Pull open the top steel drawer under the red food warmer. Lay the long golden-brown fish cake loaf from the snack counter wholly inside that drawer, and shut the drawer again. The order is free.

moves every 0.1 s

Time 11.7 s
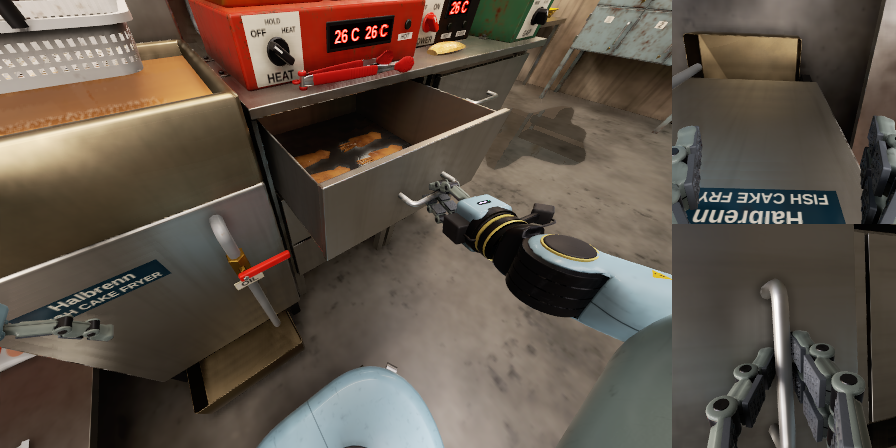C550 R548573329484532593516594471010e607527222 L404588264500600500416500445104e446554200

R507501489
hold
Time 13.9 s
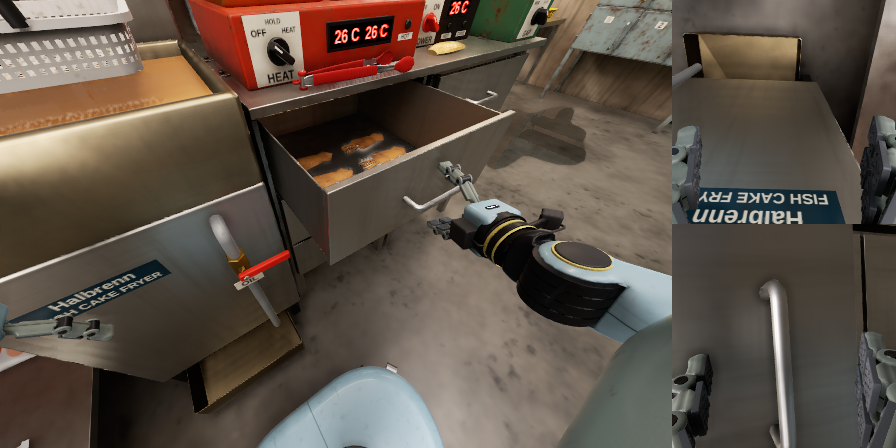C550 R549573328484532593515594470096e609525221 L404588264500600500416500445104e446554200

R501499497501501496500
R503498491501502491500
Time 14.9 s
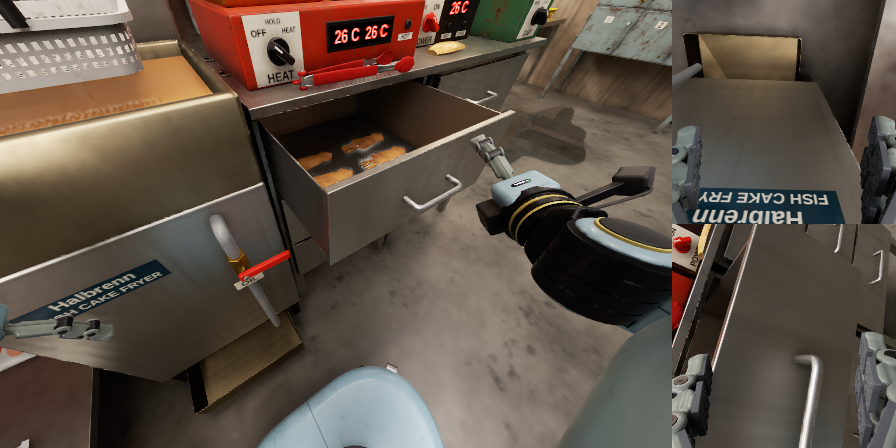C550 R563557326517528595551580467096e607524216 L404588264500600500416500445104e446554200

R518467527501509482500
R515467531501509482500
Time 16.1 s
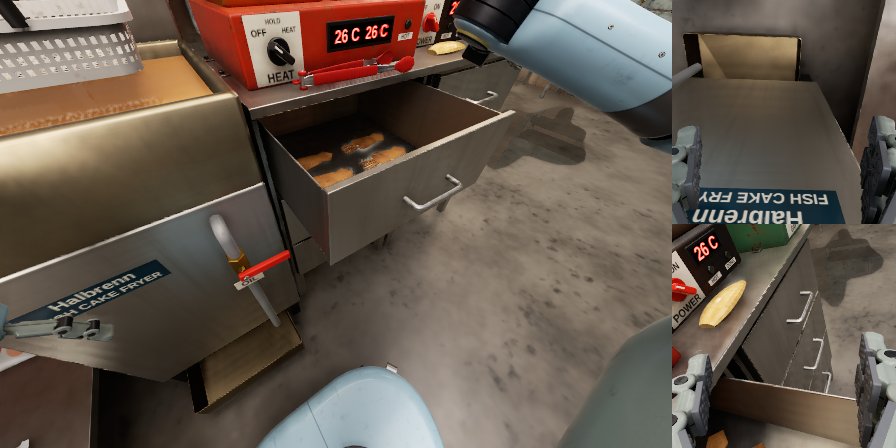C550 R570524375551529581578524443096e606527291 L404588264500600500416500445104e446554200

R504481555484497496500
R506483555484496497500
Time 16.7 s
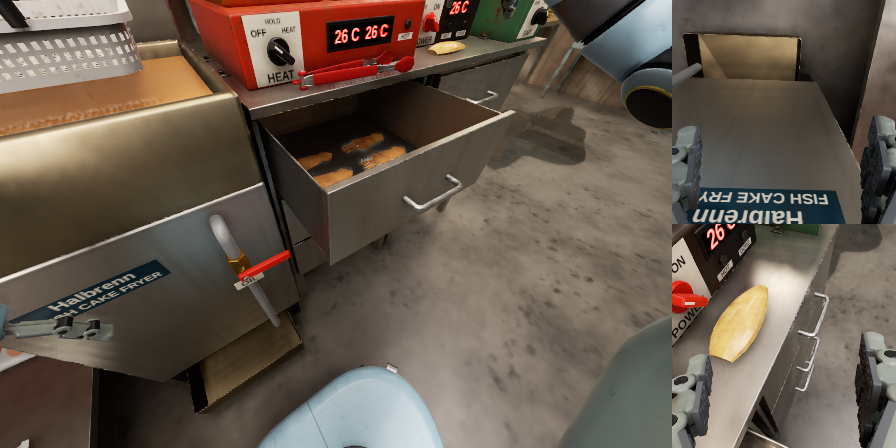C550 R575514411546555570584498446096e592518315 L404588264500600500416500445104e446554200

R505495547484490502500
R502498543485489502500
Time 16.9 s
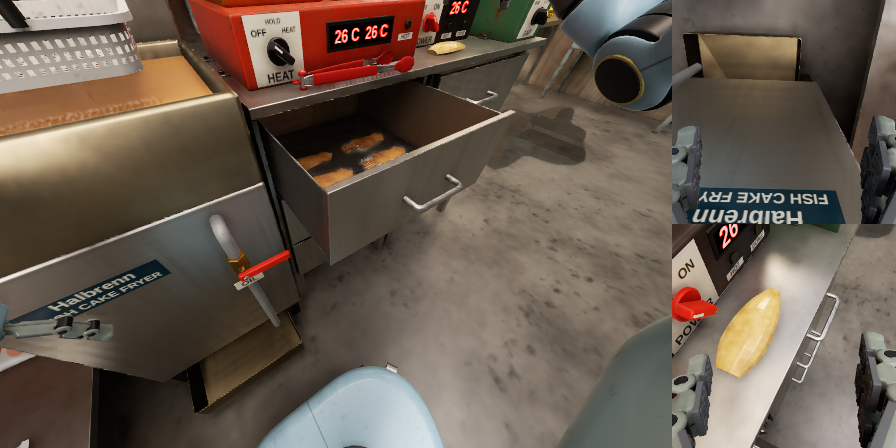C550 R576514420541564565587493452096e586514321 L404588264500600500416500445104e446554200

R499501535487490502500
R497502526490492501500
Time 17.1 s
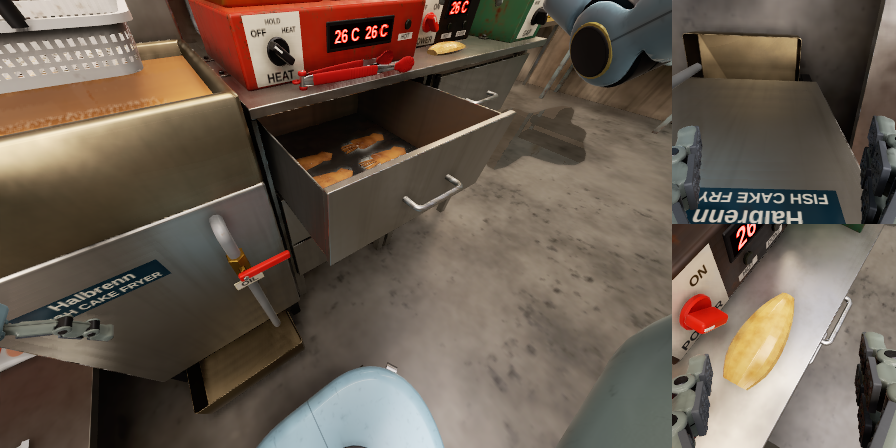C550 R576514428535571561591489460096e579510327 L404588264500600500416500445104e446554200

R497502516494495501500
R499500508
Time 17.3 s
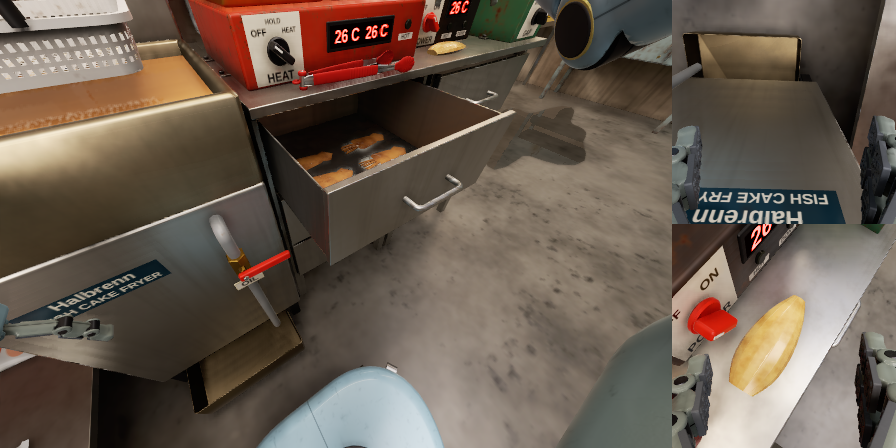C550 R575515431533574559592488463096e575507329 L404588264500600500416500445104e446554200

hold
R501499500501500500500
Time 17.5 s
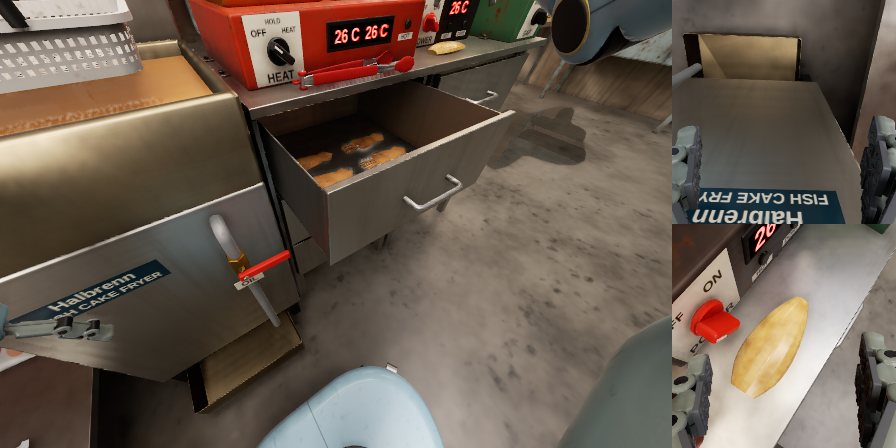C550 R575515432532575558593488464096e574507330 L404588264500600500416500445104e446554200

hold
R500501500
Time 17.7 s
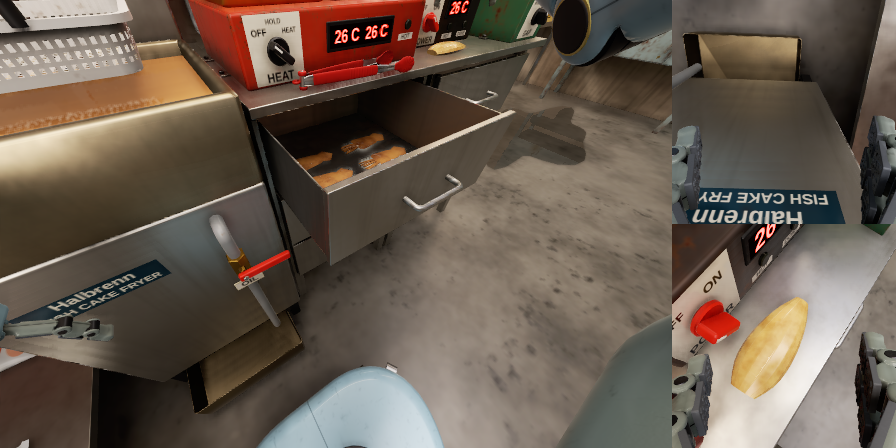C550 R575515432532574559593488464096e575507330 L404588264500600500416500445104e446554200

R500511504501499500500
R500523507502497499500
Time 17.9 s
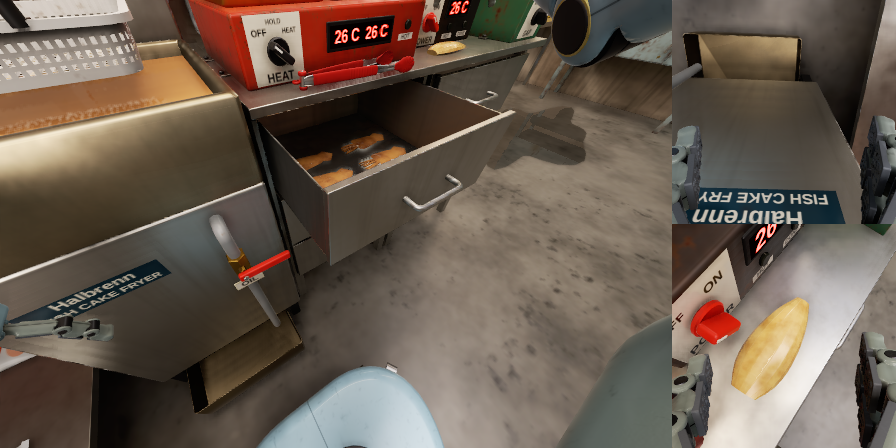C550 R575516433532574559593488465096e575507329 L404588264500600500416500445104e446554200

R500531510503497499500
R500532511503497499500
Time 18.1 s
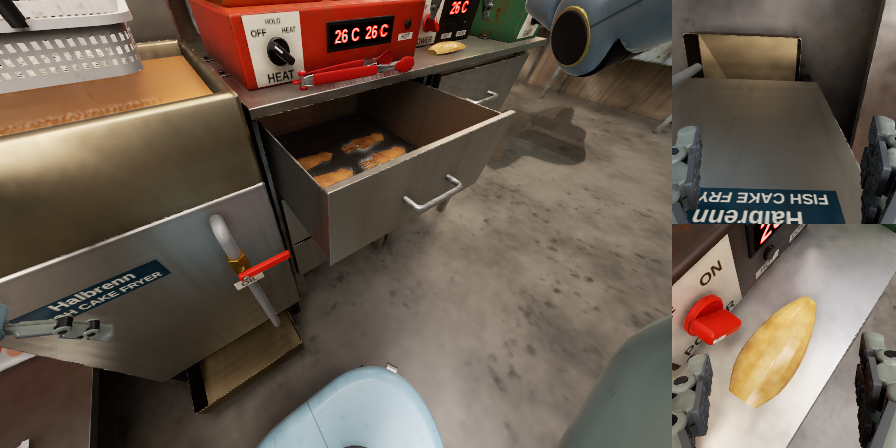C550 R575522435531573561594488467096e575510328 L404588264500600500416500445104e446554200

R501529512503497499500
R503526512
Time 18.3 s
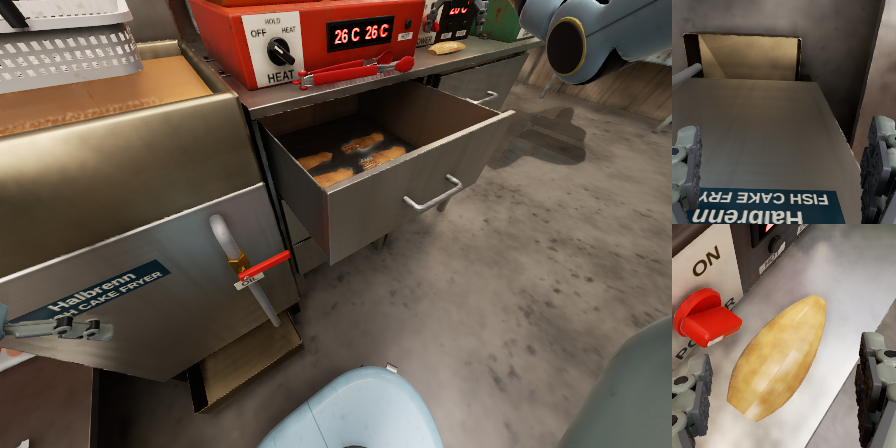C550 R575529437530572563594488468096e575511327 L404588264500600500416500445104e446554200

R504522511
R504518511
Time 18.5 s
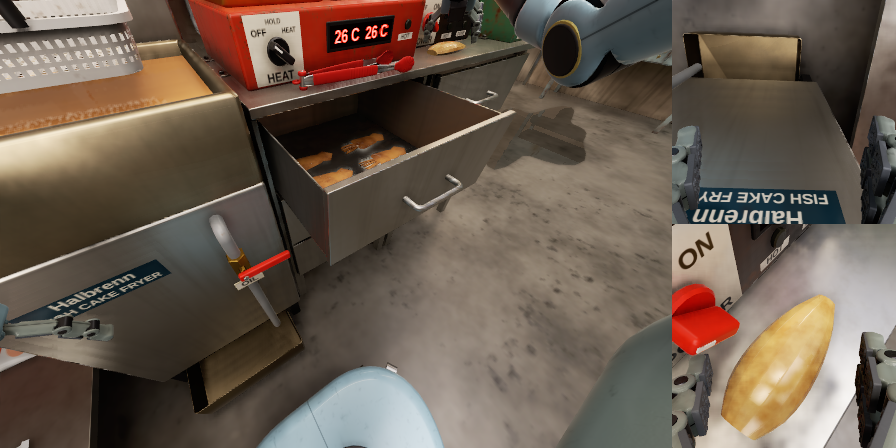C550 R576534440530571563594488469096e573512327 L404588264500600500416500445104e446554200

R504513509
R503509507
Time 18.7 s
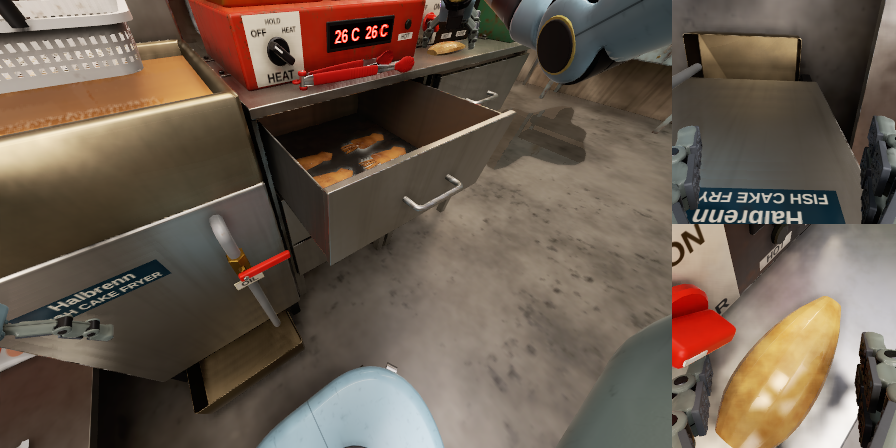C550 R576536441530571563594488469096e572511328 L404588264500600500416500445104e446554200

R502505503
hold
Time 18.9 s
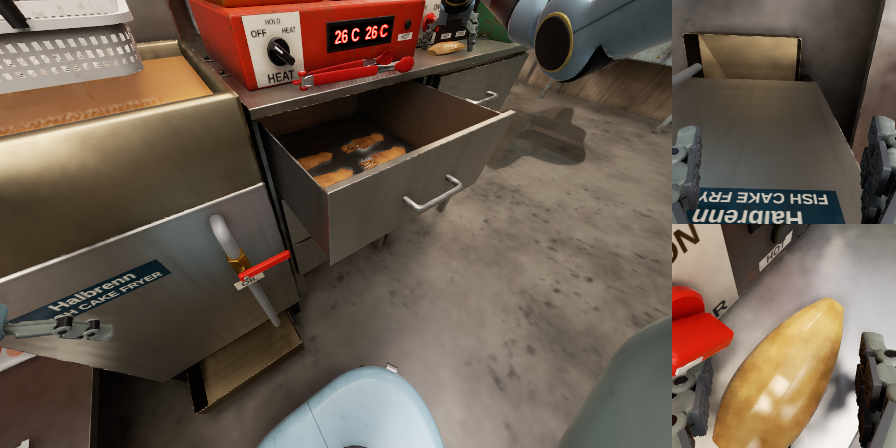C550 R577538443530571564594488469096e572511329 L404588264500600500416500445104e446554200

hold
R500501501499500499460
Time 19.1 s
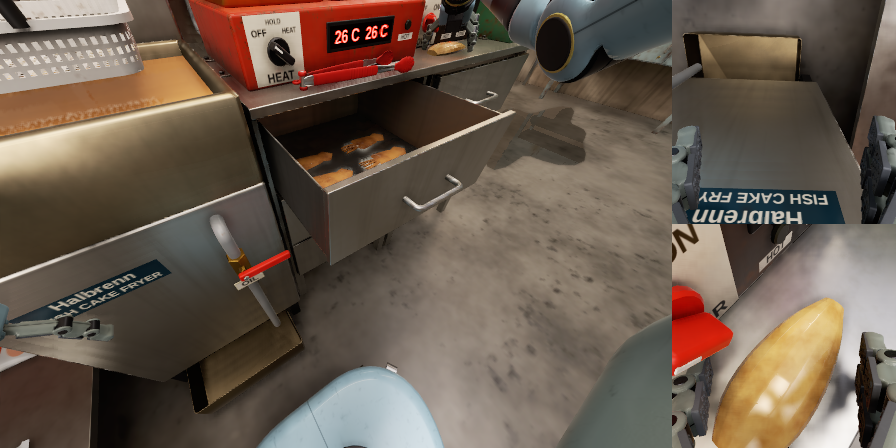C550 R577538443529571564594489469096e572511329 L404588264500600500416500445104e446554200

R500499501499500497460
R501499501499501496460
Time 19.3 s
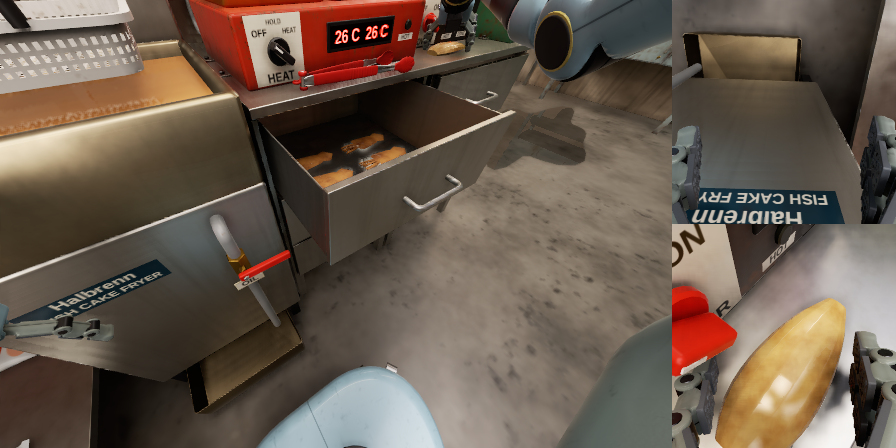C550 R577537443530571564595488470084e571510329 L404589264500600500416500445104e446554200

R502499500499501496460 L500499500
R502500500499501497467
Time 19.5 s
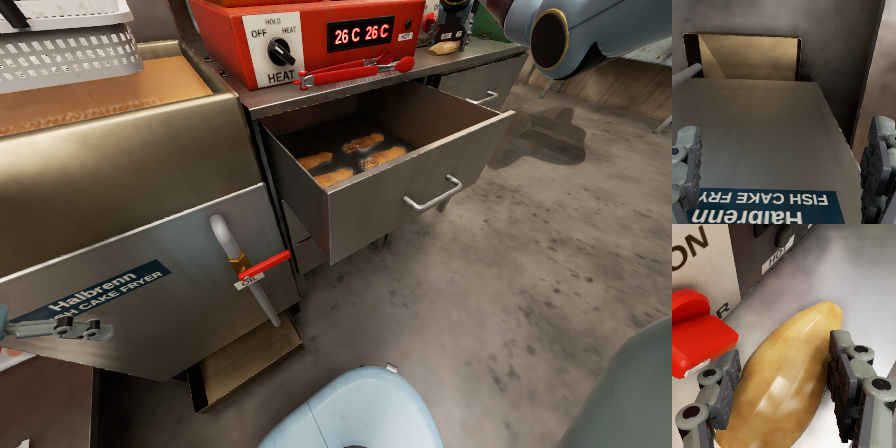C550 R577537443532571563594485469057e570510329 L404588264500600500416500445104e446554200

hold
hold
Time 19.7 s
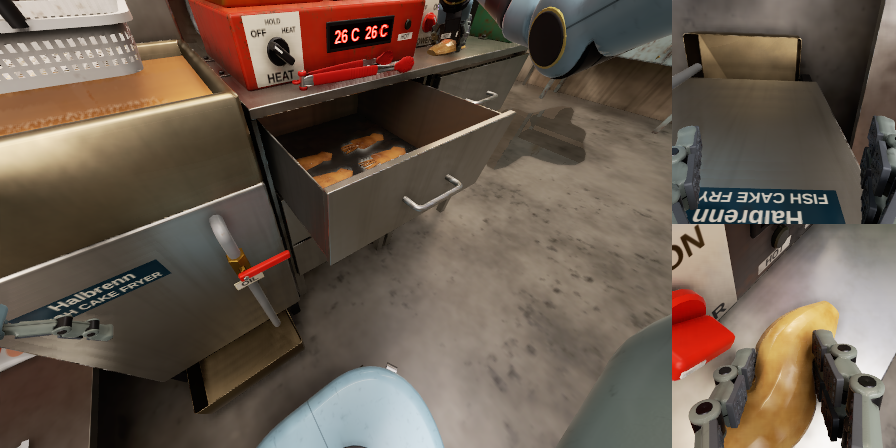C550 R577537443533570563594483469040e569510329 L404588264500600500416500445104e446554200

hold
R499500500
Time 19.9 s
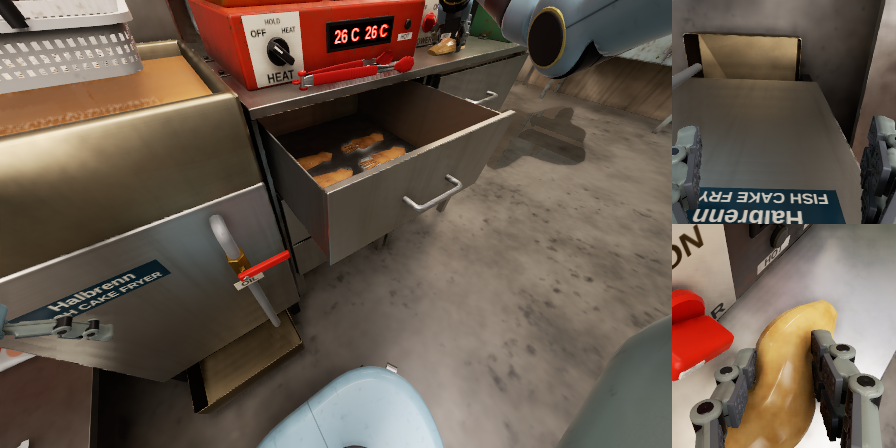C550 R577537443534570563593483469040e569510329 L404588264500600500416500445104e446554200

R499500500500500500496
L500500500
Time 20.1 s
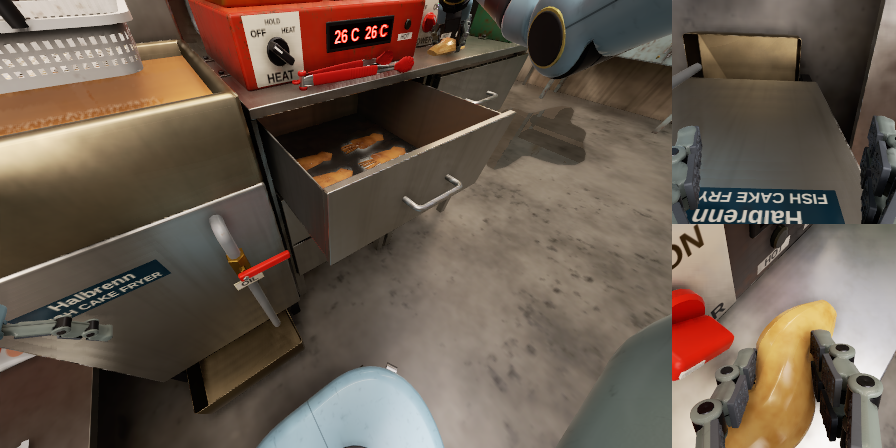C550 R577537443534570563593483469039e569510329 L404588264500600500416500445104e446554200

hold
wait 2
R499501500 L500499500
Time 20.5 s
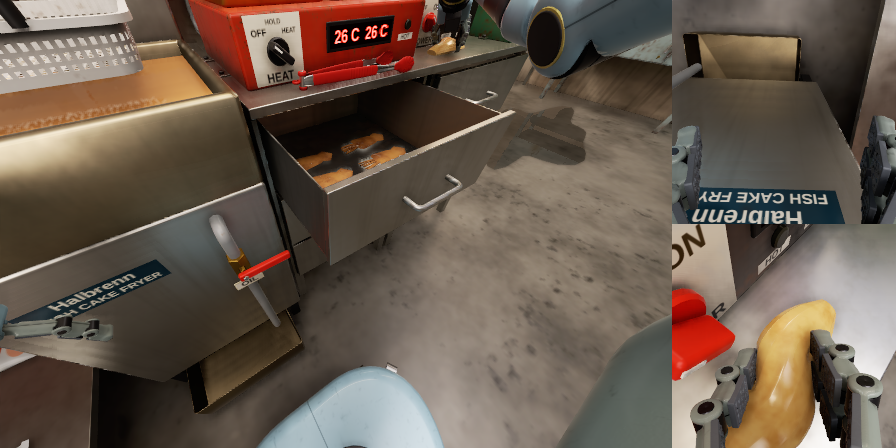C550 R577537443534570562593483469039e569510329 L404588264500600500416500445104e446554200

Re500497498 L500495500e499496500
R500502500e500493498 L500491500e499491500
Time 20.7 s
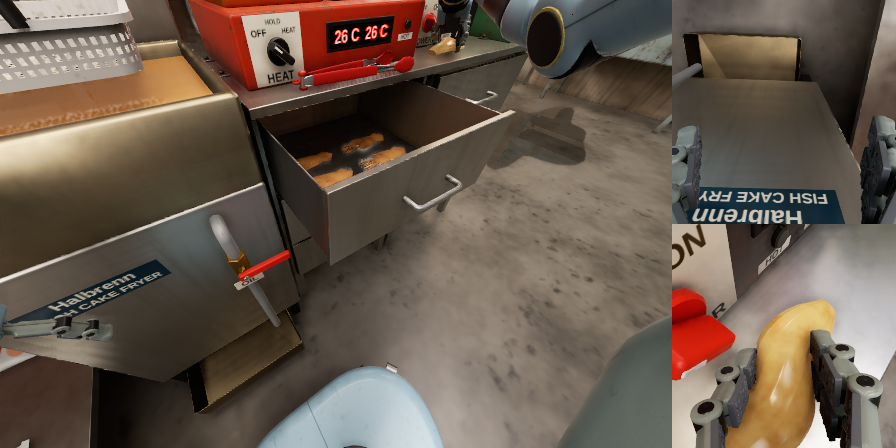C550 R577537443534570563593482469039e569510329 L404588264500600500416500445104e446554200

Re498488497 L500487500e500486500
Re497486497 L500484500e500483500
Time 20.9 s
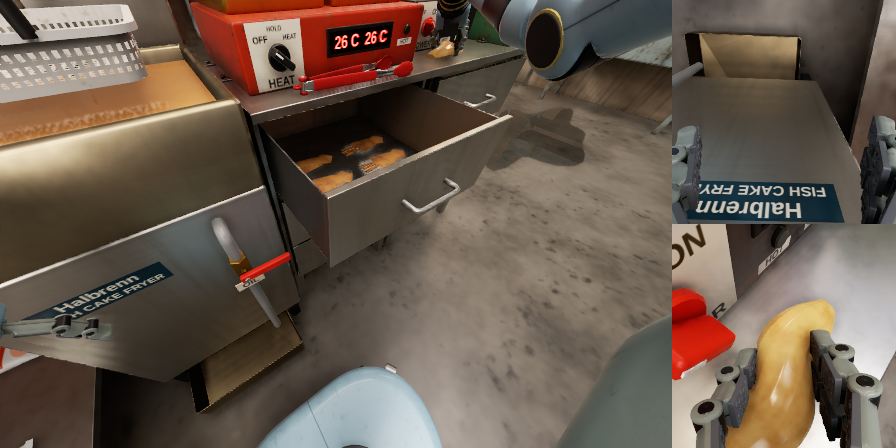C550 R577539443534570563593483469039e569510329 L404588264500600500416500445104e446553200

Re496483497 L500481501e500481500
R499502500e496481497 L500480500e500479500
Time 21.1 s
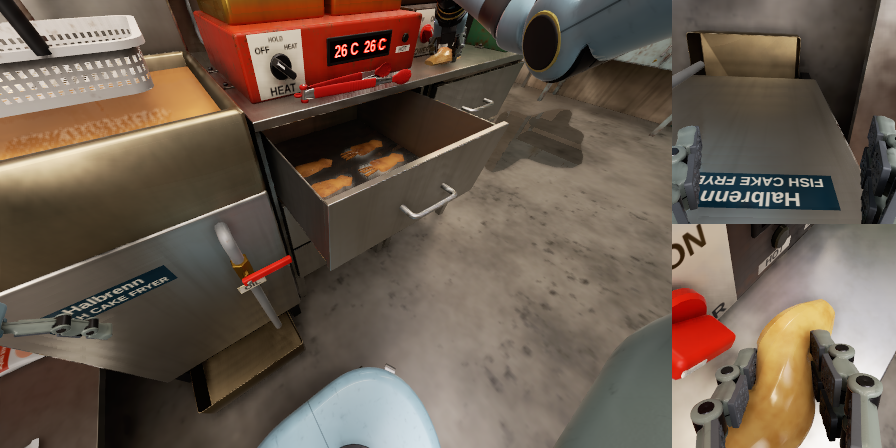C550 R577544443534570563593483469039e568511329 L404588264500600500416500445104e445554200

Re495479498 L500480500e500478499
Re495479498 L500480500e500479499
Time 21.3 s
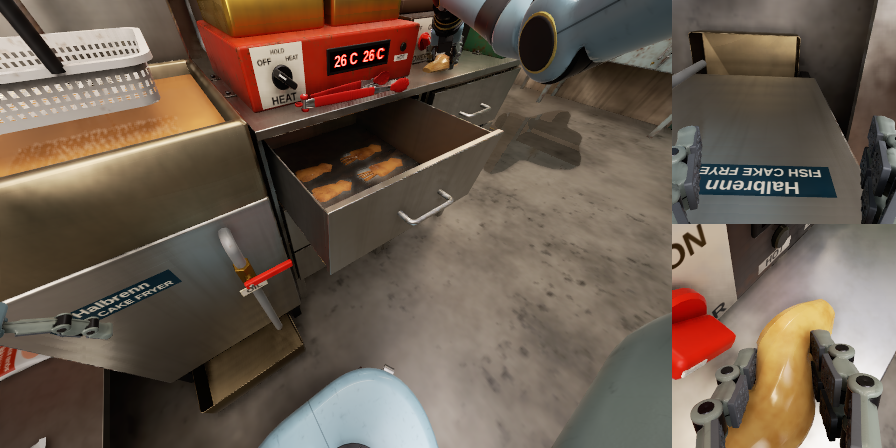C549 R577548443534570563593483469039e566511329 L404588265500600500416500445104e445554200

R500501500e495480499 L500482500e500480499
Re496482500 L501484500e500483499
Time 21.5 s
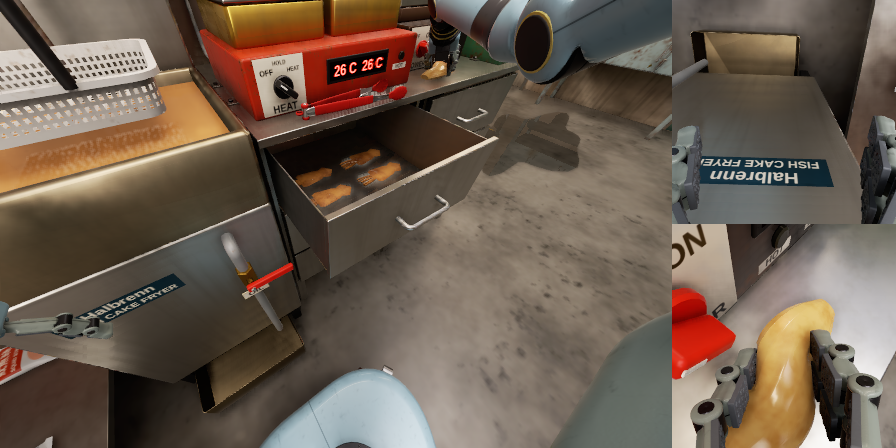C549 R577551443534570563593483469039e565510328 L404589265500600500416500445104e445553201

Re496485500 L501487500e500486500
R500500500 L500491500e500491500
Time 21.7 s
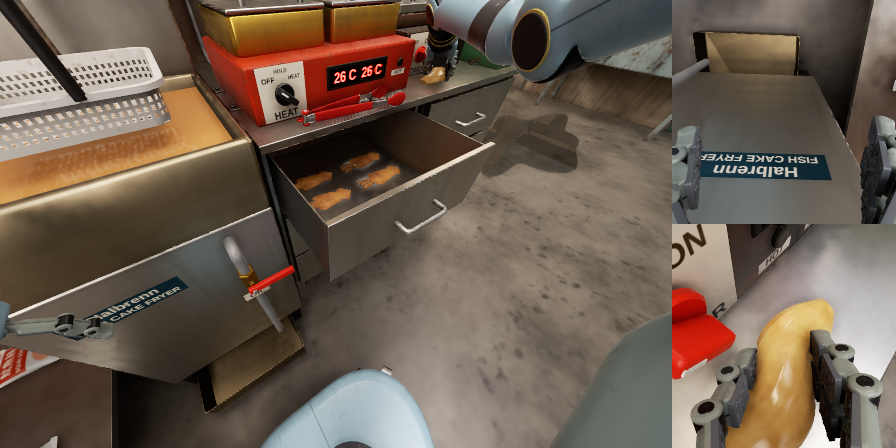C549 R577555443534570563593483469039e564510329 L404589265500600500416500445104e445553201

hold
hold
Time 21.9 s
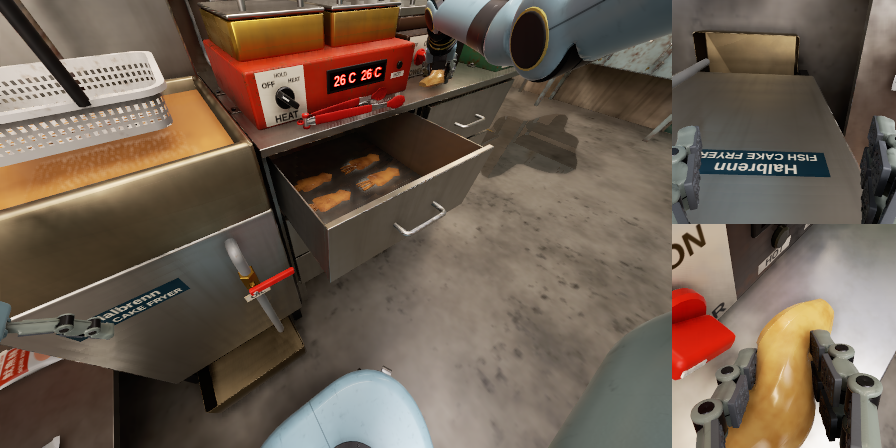C550 R577556443534570563593483469039e564511329 L404589265500600500416500445104e445554200

hold
hold
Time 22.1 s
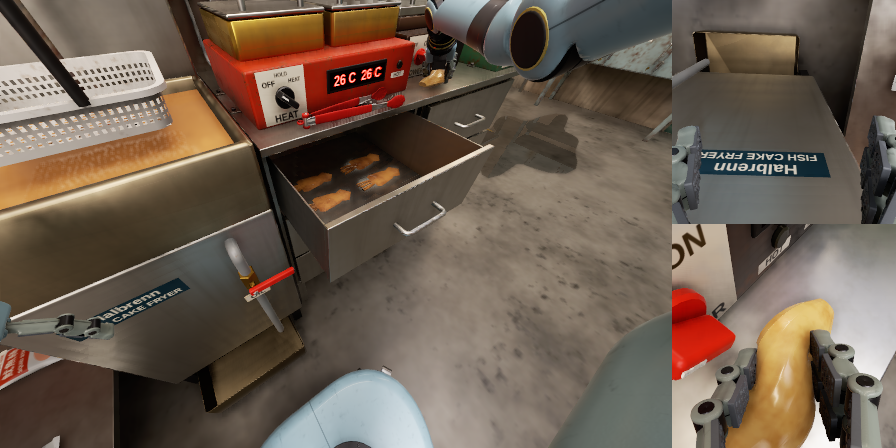C550 R577556443534570563593483469039e564511329 L404589265500600500416500445104e445554200

R499490490497498501500
R497480478493497501500
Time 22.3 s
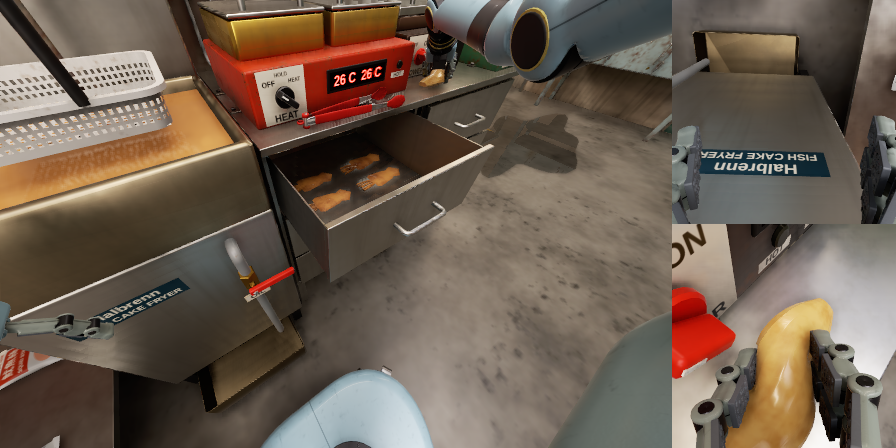C550 R576556442533571562594482470038e565512327 L404589265500600500416500445104e445554200

R493471465491497501500
R487469458491498502500
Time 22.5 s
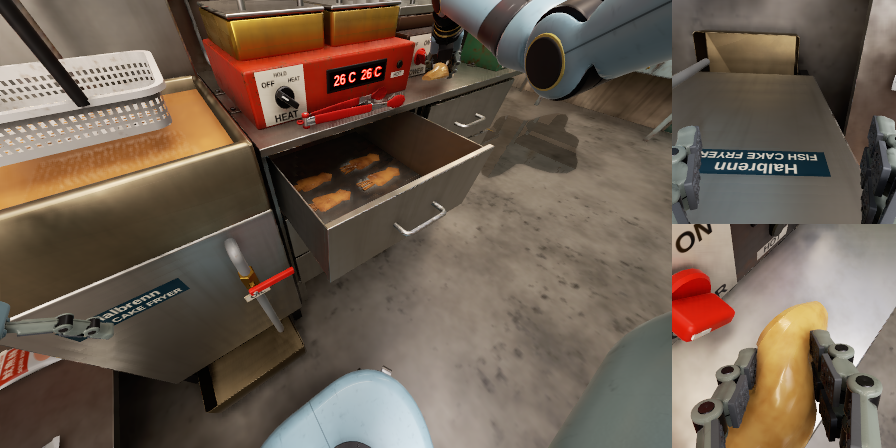C550 R575550436532575558594481473038e570515324 L404589265500600500416500445104e445554200

R479472456491499503500
R473475456492499503500
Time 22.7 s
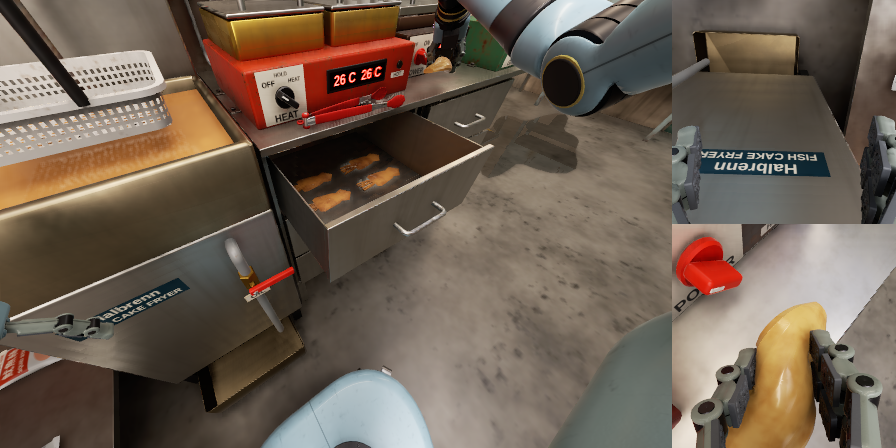C550 R571545427529579554595482475038e575518321 L404589265500600500416500445104e445554200

R468479456493500504500
R467483455494501504500
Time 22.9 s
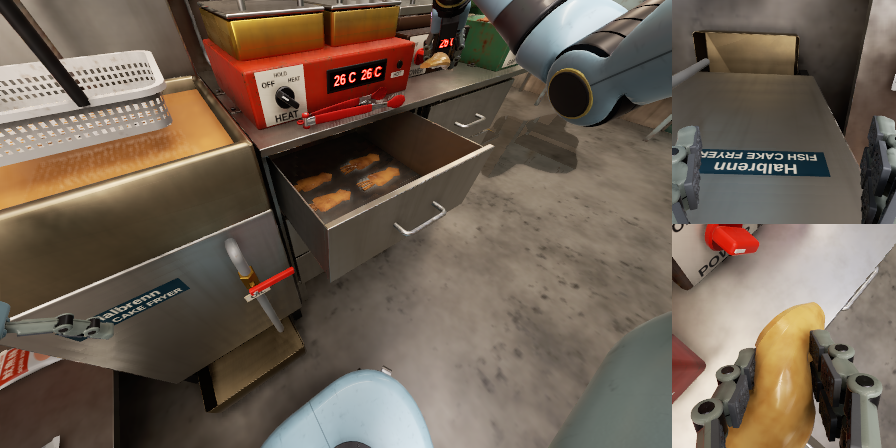C550 R566541420528581551595482476038e577520319 L404589265500600500416500445104e445554200

R470490453493503504500
R475498450493504504500
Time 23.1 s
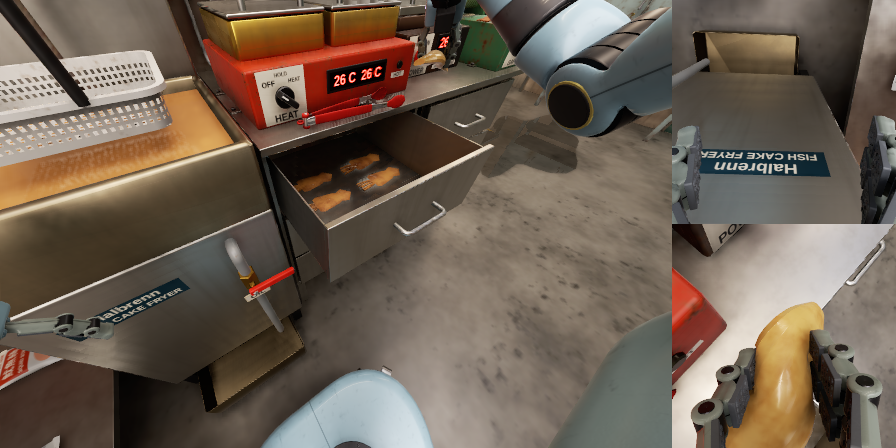C550 R558538409526584547596484475038e577523317 L404589265500600500416500445104e445554200

R482510449493505504500
R487521450493505503500
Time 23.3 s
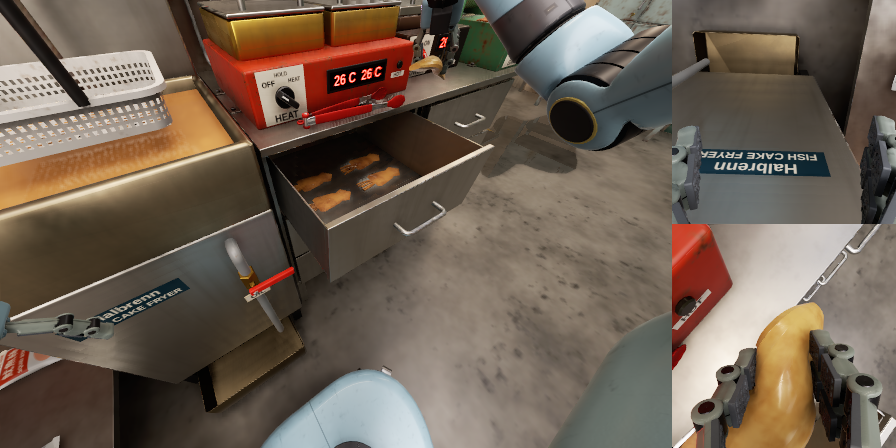C550 R554540399525587543595486473038e578526314 L404589265500600500416500445104e445554200

R492533456492505502500
R495541463493505502500
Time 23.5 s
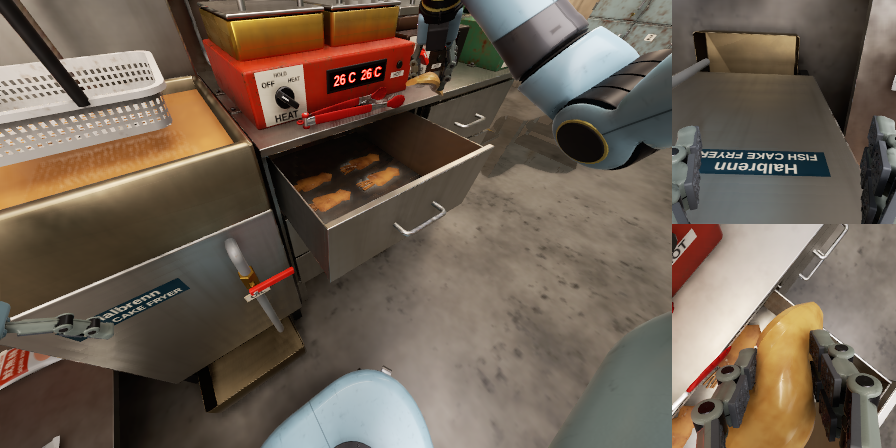C550 R552546389525589538594486470038e580529310 L404589265500600500416500445104e445554200

R498548471494505502500
R499552478495505503500
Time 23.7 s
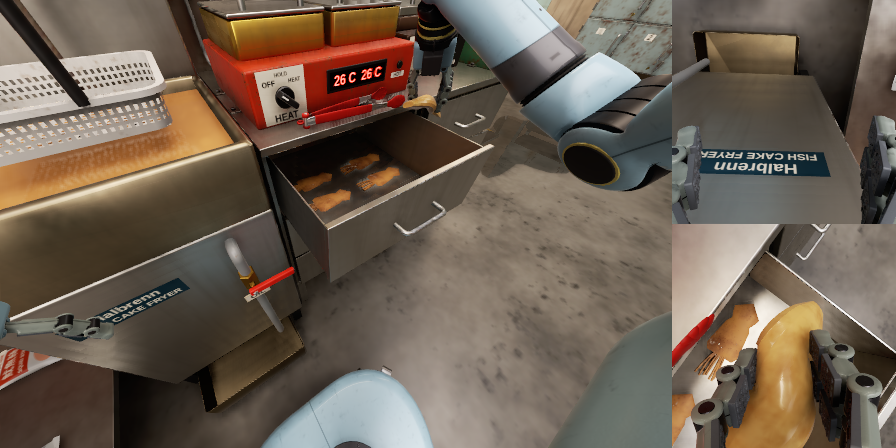C550 R552556383525591533593486467038e581533305 L404589265500600500416500445104e445554200

R500554483496505503500
R501555486497505503500
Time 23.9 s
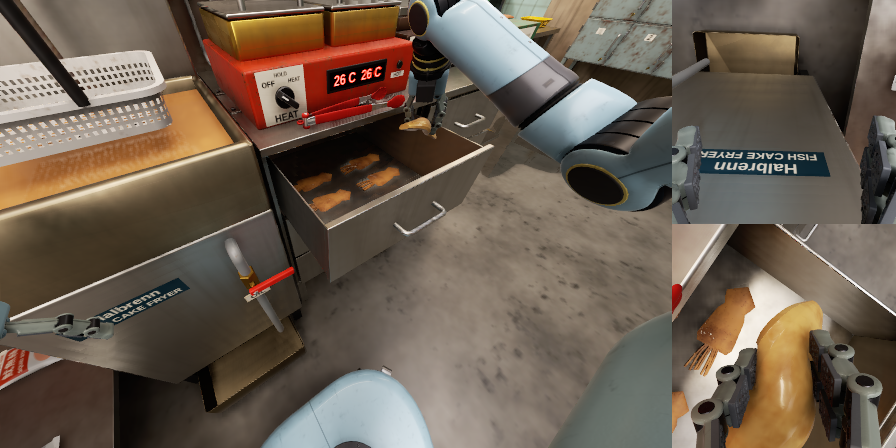C550 R552564381525592531593487465038e581536300 L404589265500600500416500445104e445554200

R501555488498504503500
R501554490498504503500
